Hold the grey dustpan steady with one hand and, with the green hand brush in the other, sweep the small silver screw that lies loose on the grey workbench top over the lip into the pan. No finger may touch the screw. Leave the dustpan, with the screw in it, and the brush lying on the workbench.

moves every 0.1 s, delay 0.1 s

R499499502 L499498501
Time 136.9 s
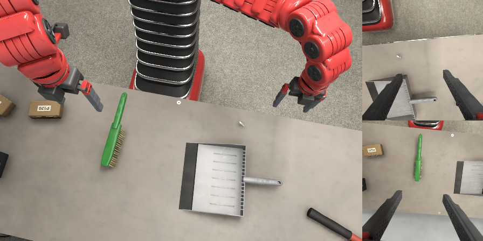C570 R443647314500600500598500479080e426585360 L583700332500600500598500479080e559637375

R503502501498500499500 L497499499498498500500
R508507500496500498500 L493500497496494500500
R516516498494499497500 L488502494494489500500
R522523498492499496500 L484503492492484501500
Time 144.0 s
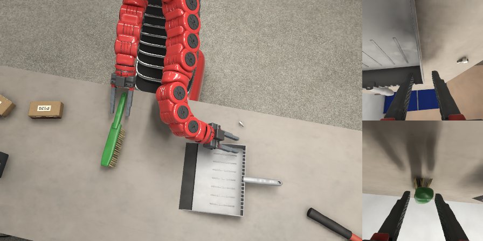C570 R442741344482557419598501479049e460703450 L550747315576564492512499599036e500688369

L505504501500500500497
R500500500
R500499501500500500460 L500499501499501500464
R500499501500500500460
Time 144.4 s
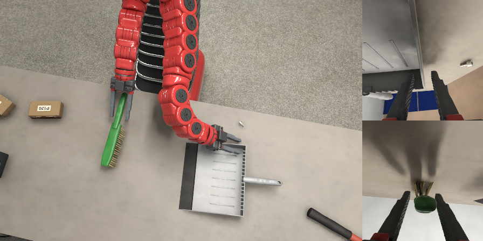C570 R442744343483558420598500479049e459704447 L552749315576564491512499599026e499688368

R500499501500500500460
R500499501500500500460
R500499500500500500473
hold
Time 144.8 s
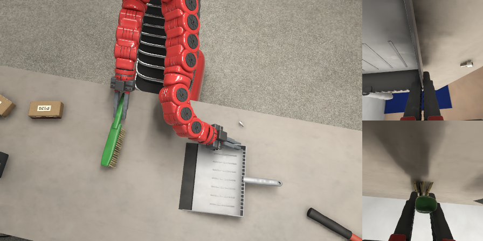C570 R442744343483558420598500479022e459704447 L552749315576564490513500599003e500689369

hold
hold
R501486501500499500500 L502498497500504500500
R505474500500497500500 L505498492500509500500
R516468498499491500500 L509498486500515500500
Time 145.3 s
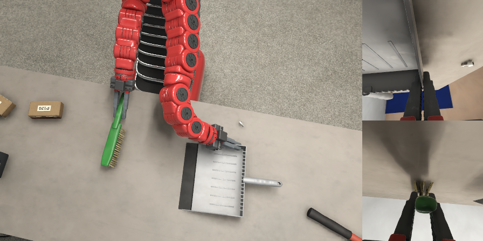C570 R442742343483559421598500479022e459704447 L552749314576564489515500599003e500689369

R529474496498485500500 L512498483500520501500
R537483495498481500500 L513498482500522501500
R542493496498479500500 L512498481499523501500
R542497497498478500500 L512499482499522500500
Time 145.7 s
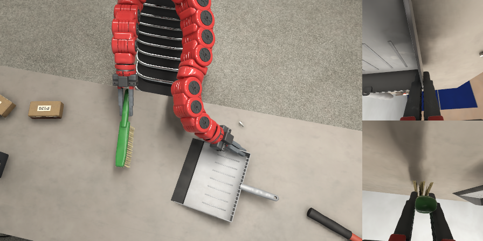C570 R452734341498558419600500497022e455704446 L556749308571565472538499593003e512692374

R542499498499478500500 L512498481499522500500
R542499500499478500500 L512498482500522500500
R543499501499478500500 L511498482500523500500
R543499503499478499500 L511499483500523500500
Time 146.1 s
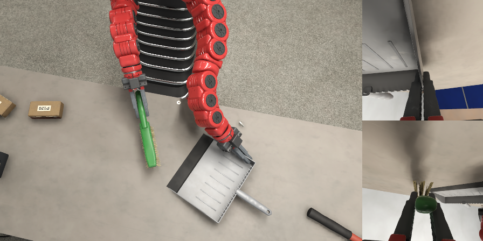C570 R467734340520558421597500525022e448707442 L561749301561565454561499579003e525693380

R543499504499478499500 L511498483500523500500
R543499506499478499500 L511498483500523500500
R543499507499478499500 L511498483500523500500e523501508
R543498509499479499500 L511498484500523500500e521503506
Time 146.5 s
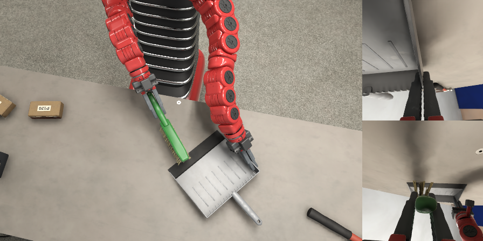C570 R483734341541558430586500550022e443709436 L564749294545565439581500559003e535692384

R543498510499479499500 L512499485500523500500
R543499511499479499500 L512499486499523500500
R542499512499479499500 L514500487500522500500
R542499513500479499500 L514500487500521500500
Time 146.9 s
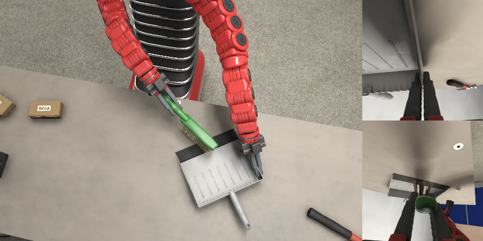C570 R499735344558558443570500571022e441708428 L568749289526565428594500534003e542693386

R542499515500479499500 L513500485500521500500
R543501517500478499500 L512500485500522500500
R543502519499478499500 L512499485500522500500
R542503520499478499500 L510498487500520500500
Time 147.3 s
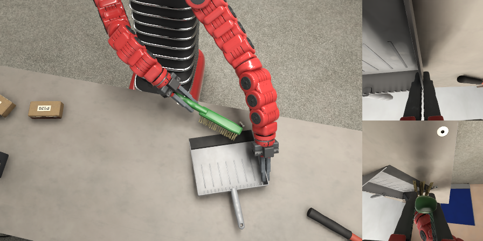C570 R514735349571558461548500588022e442707420 L573750284507565424600500509003e547694381

R541503520500479499500 L507497491499515500500
R534501517500483499500 L502496495499510500500
R525501515500487499500
R514499510
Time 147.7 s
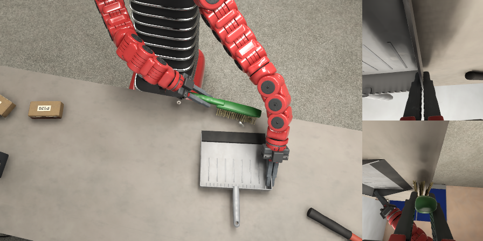C570 R528737355578559479526500597022e447705412 L576750280495564424600499493003e554691374

R506498505499497498500
hold
R500499502500499499500
hold
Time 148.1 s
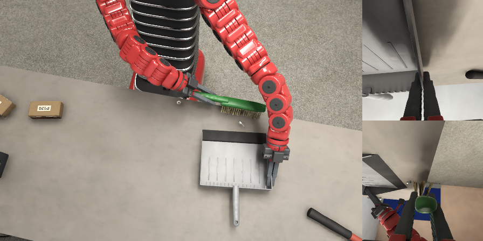C570 R530737356580558483521500598022e449705410 L575749280494564424600499492003e555690374

hold
hold
L499497502
R499498501 L498496502
hold
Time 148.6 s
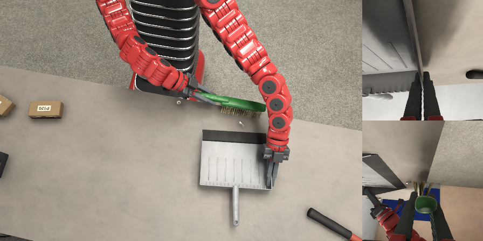C570 R530737356580558483521500598022e449705410 L575749280494564424600499492003e555690374

hold
hold
R499508500 L499499501
R498517497 L500500501499500501500
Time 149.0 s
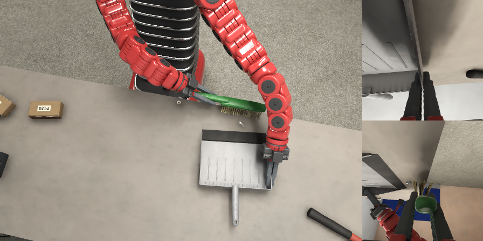C570 R530737356580558483521500598022e449705410 L575749280494564424600499492003e555691374

R496519488
R494513477
R492505469
R491501465
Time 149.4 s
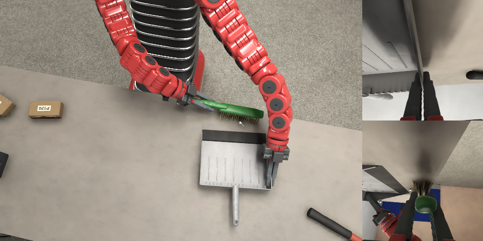C570 R529744351580558484520499598022e449705407 L575750280494564423600500492003e555690374

R491498463
R491497464
R491496463
R490495464
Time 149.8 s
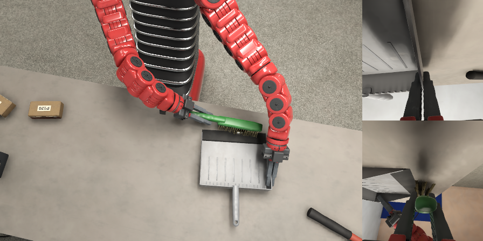C570 R527744338580557484520499598022e449701395 L575750280494564423600500492003e555690374

R490496463
R490497464
R491496465
R492493470
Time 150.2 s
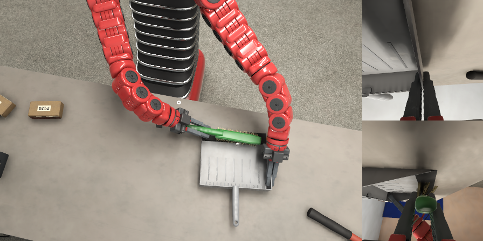C570 R524743325581556484520499598022e449693382 L575750280494564423600500492003e555690374

R497484486
R500475502
R505476524
R508487544
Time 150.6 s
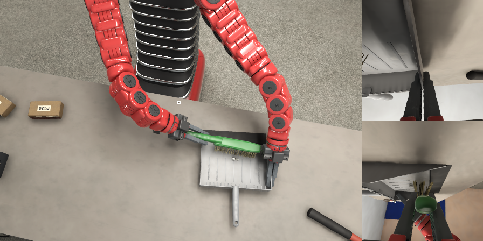C570 R522738320579559483521500598022e449687376 L575750280494564423600500492003e555690374

R512496558e496533550
R514501565
R513504563
R512508558
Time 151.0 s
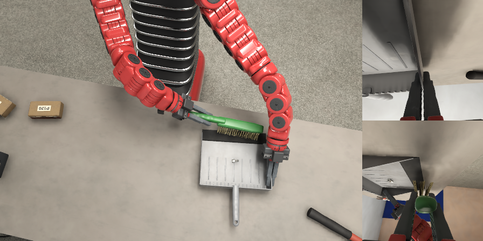C570 R526737339579559483521500598022e448698393 L575750280494564423600500491003e555691374

R509514544
R505518526
R501517511500500499500
hold
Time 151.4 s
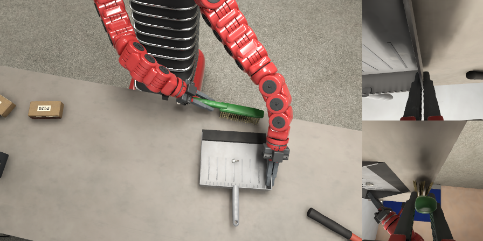C570 R529742353580558483521500598022e448705406 L575750280494564423600500492003e555691374

R500501502
L499497501
hold
R500499501500500500529
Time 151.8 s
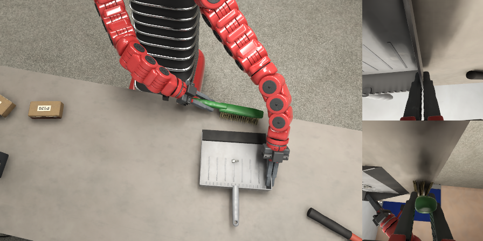C570 R530744353580558483521500598022e448706407 L575750280494564423600500491003e555691374

hold
R499498501
hold
hold
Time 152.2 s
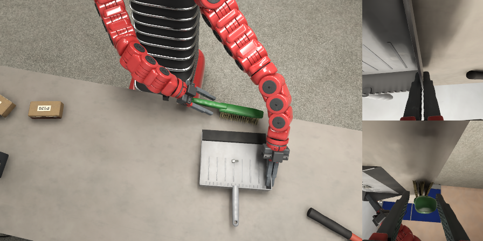C570 R530744353580558483521500598051e448706407 L575750280494564423600500491003e555691374

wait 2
R493493503 L498498504499496500500
R485485505 L496498507500491500500
R474474507 L492499511500485500500
R466467508 L490499514500481500500
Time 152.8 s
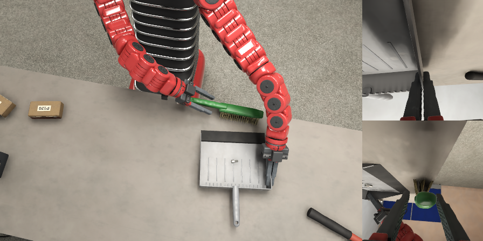C570 R528742353580558483521500598051e447706408 L575750281496564423600500495003e553692376

R461460508 L488499516500479500500
R461458508 L488500517500478500500
R462459508e473489499 L488499515500479500500
R465461508 L488498513500479500500
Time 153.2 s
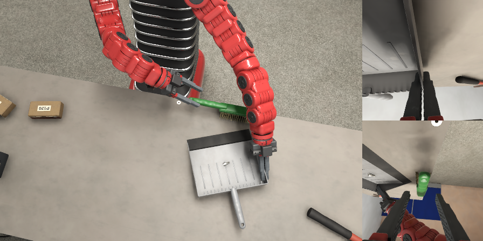C570 R515729356580558482522501598051e438704410 L571750286515564425598500520003e546695384

R468465507 L488497513500479500500
R474471506 L489497515500478500500
R482478504 L490497517500477500500e482503498
L491497518500477500500
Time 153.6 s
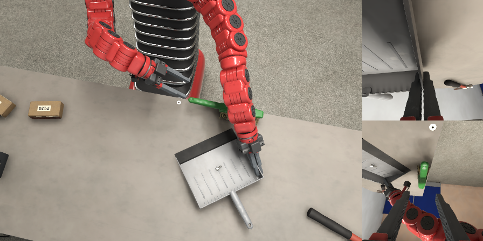C570 R504716359580558482522501598051e431700411 L567750291534564431590500544003e541692386

L490497518500477500500
L490498519500477501500
R499498501 L489497519500477501500
L488498520500477501500
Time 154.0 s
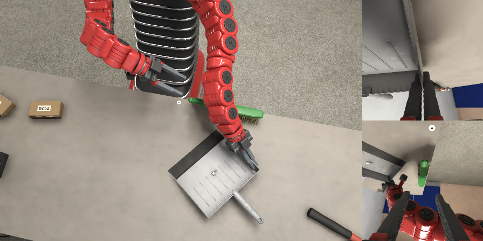C570 R502714359580558483521500598051e430699410 L564749297552564443574499567003e533694384

L488498520500477501500
L488499521500477501500
L488500521500477501500
L488499521499477501500
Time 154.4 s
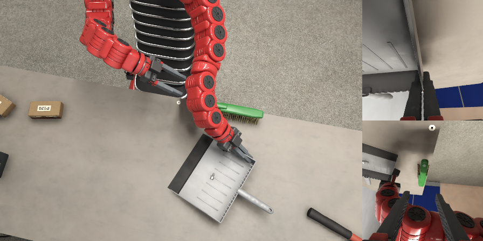C570 R502714359580558483521500598051e430699410 L560749303566564460553499585003e522695379

L488499520500479501500
L489499517500483502500
L492499512500489502500
L495499506499494501500
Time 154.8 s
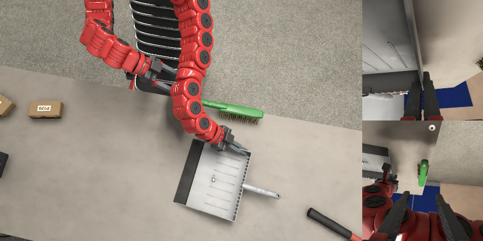C570 R502714359580558483521500598051e430699410 L557749310574564478529499596003e510694373

hold
hold
hold
hold
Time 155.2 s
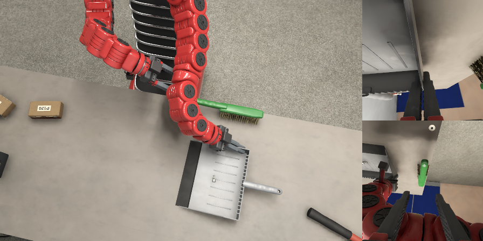C570 R502714359580558483521500598051e430699410 L555749311575564482524499597003e508693372

hold
L500499501
L501499501
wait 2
L499499501
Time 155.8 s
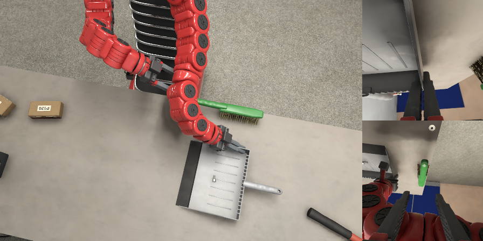C570 R501714359580558483521500598051e430699410 L556749311575564482524500597003e508693372

hold
hold
L499498501500500501534
hold
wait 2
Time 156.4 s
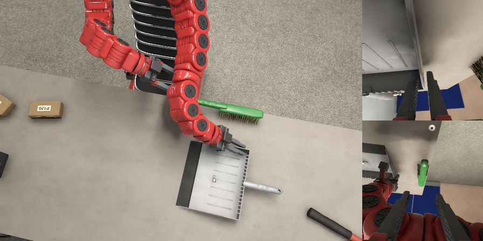C570 R502714359580558483521500598051e430699410 L556749311574564482524500597022e508693372

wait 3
L499498501
L496493502
L489485504
L480474506
